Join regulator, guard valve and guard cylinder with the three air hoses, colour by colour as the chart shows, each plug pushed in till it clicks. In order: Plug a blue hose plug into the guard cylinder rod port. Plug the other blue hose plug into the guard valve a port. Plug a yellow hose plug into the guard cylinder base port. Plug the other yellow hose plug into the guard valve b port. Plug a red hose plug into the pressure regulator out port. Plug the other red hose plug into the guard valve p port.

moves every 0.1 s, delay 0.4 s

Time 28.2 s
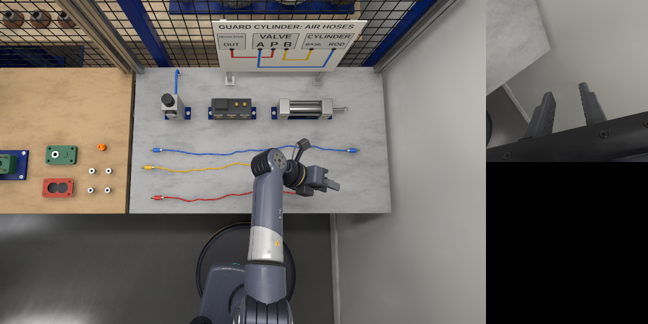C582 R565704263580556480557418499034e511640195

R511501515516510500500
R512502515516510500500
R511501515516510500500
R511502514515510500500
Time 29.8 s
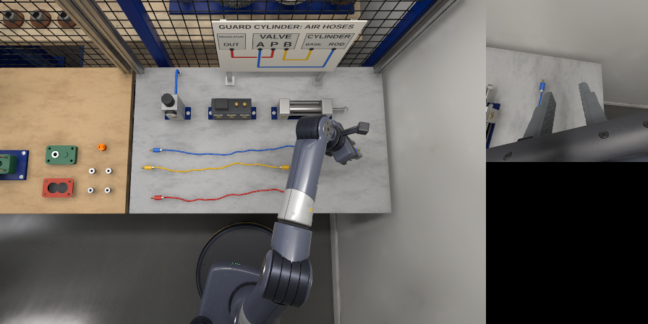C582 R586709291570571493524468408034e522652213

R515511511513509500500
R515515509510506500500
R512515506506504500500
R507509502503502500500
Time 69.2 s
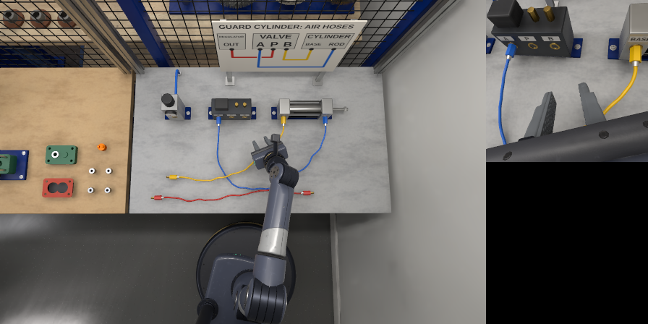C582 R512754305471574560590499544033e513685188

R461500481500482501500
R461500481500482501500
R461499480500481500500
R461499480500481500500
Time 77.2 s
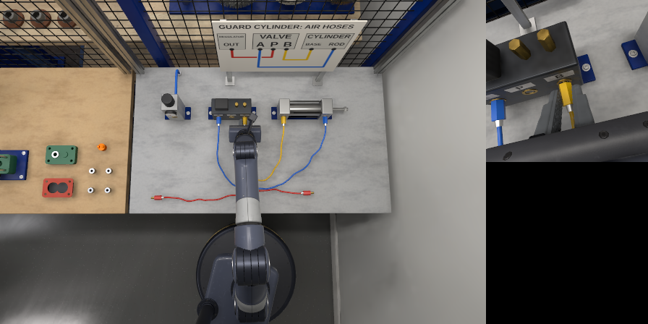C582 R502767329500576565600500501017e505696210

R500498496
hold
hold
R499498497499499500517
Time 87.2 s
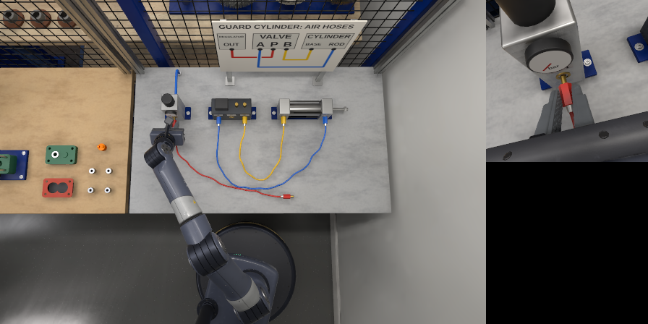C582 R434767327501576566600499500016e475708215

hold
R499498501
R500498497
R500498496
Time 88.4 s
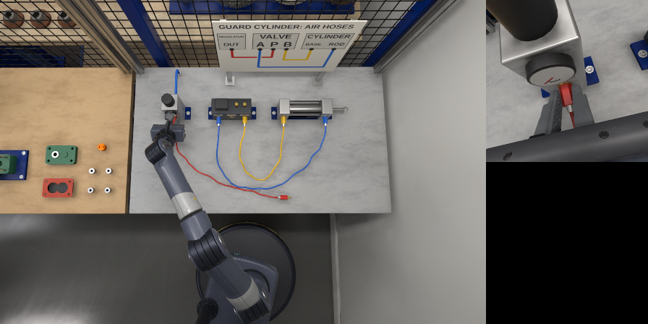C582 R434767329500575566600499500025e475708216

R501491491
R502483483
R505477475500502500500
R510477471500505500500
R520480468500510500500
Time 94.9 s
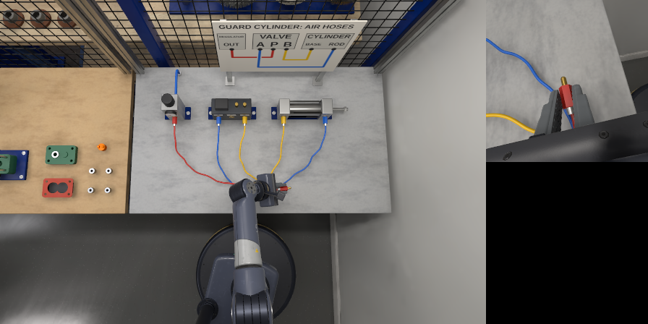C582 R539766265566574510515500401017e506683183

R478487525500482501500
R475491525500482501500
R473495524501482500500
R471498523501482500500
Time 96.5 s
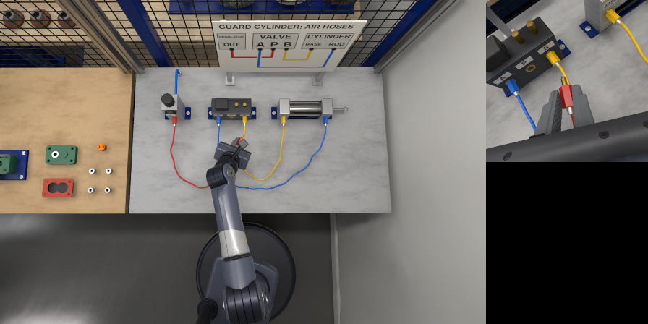C582 R495753308519575563596499472017e501687192

R495522510500492500500
R498518507500496500500
R500510504
hold
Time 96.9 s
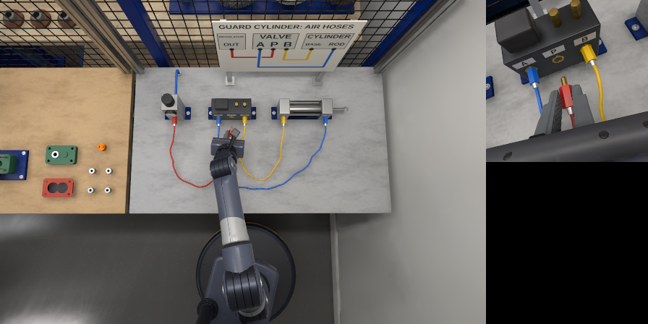C582 R488763317503575566600499496017e500690199

hold
R500499498
R501499499
R503496504
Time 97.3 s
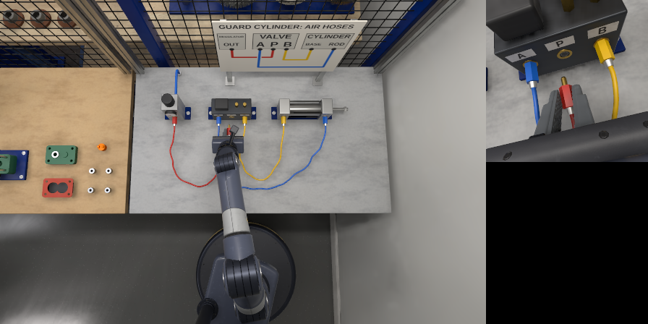C582 R487770320499575566600499502017e500692203

R506493508
R506492510
R505494510501499500500
R503497509
R501498509
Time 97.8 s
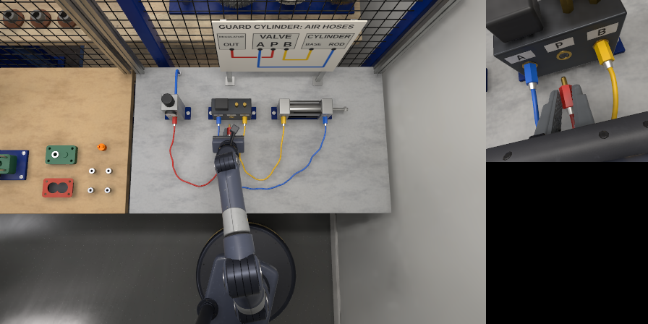C582 R488769321499575566600499502017e500692204

R500498509
R500499510
R500499512
R499498515
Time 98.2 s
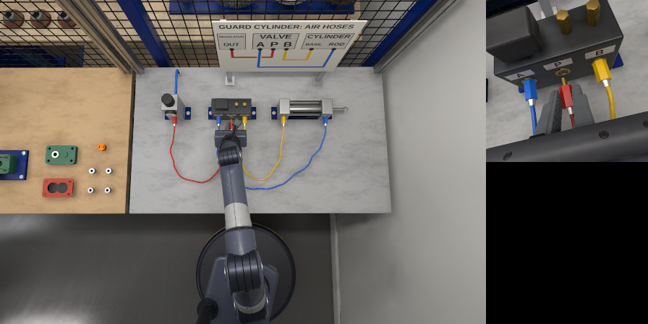C582 R489767326499575567600499503017e501694207

R499499512
hold
hold
R499498501
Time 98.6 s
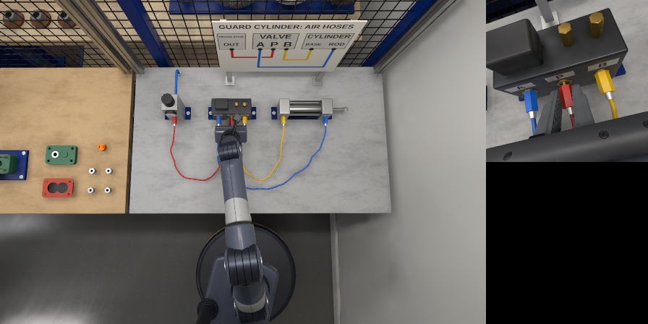C582 R490767329499576565600499502017e500697211

R499498496
R499498495
hold
hold
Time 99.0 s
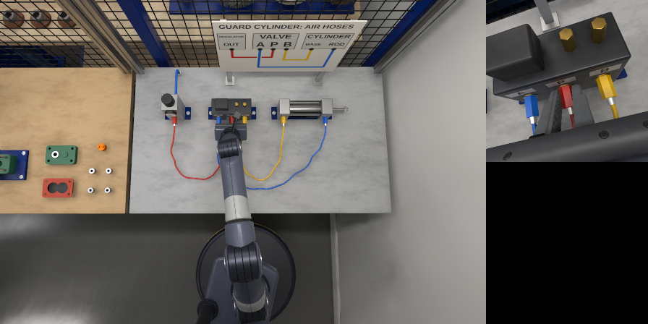C582 R490767330499575566600499502017e500697211

R499498496500500501517
hold
hold
hold
R501500499
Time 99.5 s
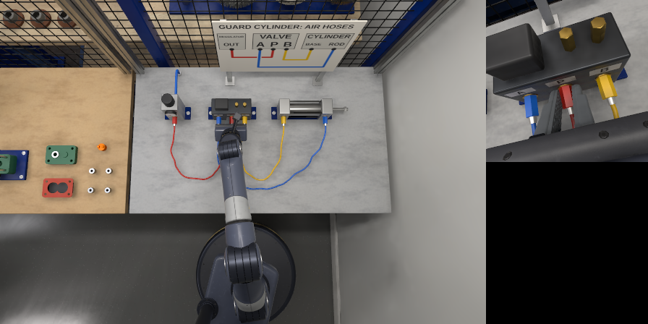C582 R490767330499574567600499502017e501696210

hold
hold
hold
R501492492
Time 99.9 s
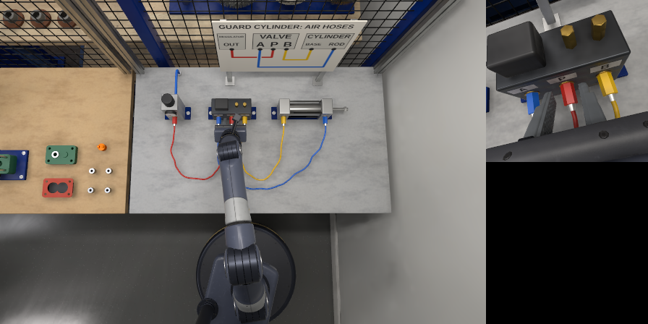C582 R489767329499574567600500502034e501696209

R501485485
R500480480
R501479478
R501474474
R501470470
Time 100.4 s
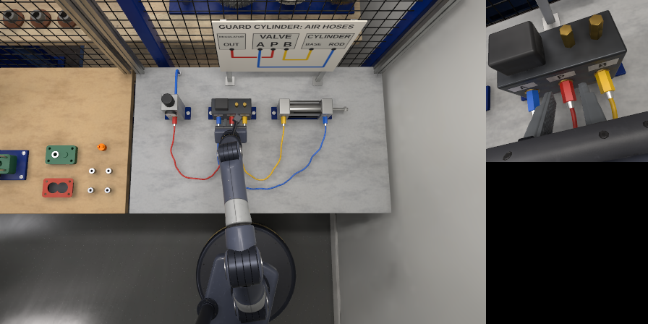C582 R489764326499574567600500502034e501694206

R501468467
R501467466
R501468467
R501471470
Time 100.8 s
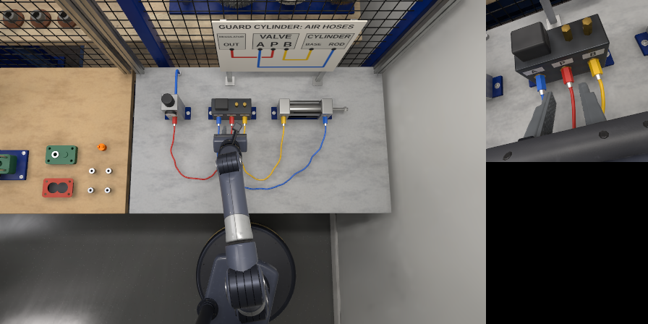C582 R489753315499574567600500502034e502687194

R501476476
R501483483
R501491491
hold
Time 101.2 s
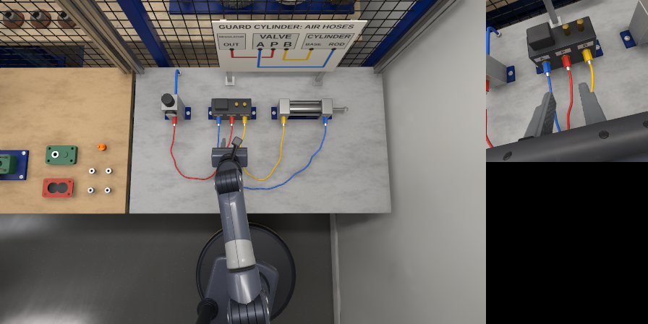C582 R490740303499574567600500502034e504683182

hold
hold
hold
hold
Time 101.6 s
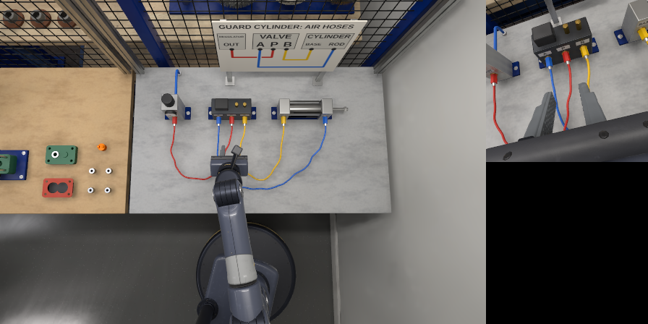C582 R490734297499574567600500502034e505681173

hold
hold
R500499499
hold
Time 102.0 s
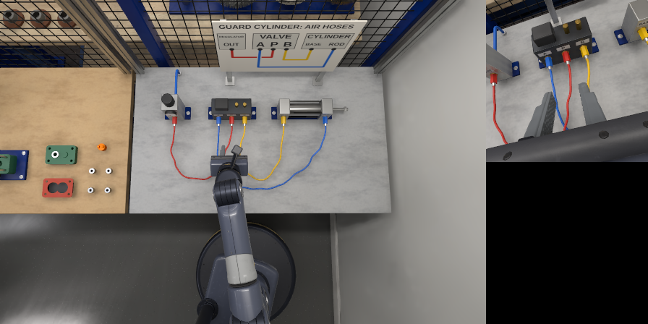C582 R490734297499574567600500502034e505681174

hold
hold
hold
hold
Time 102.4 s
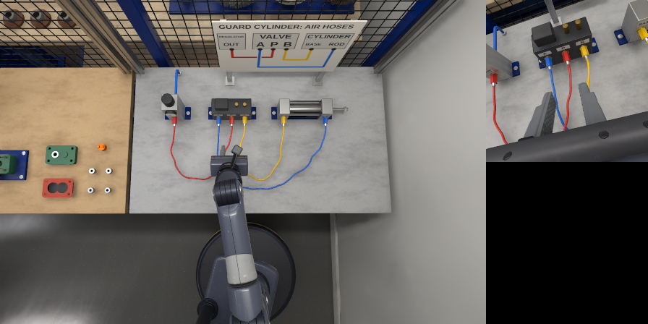C582 R490734297499574567600500502034e505681174

done
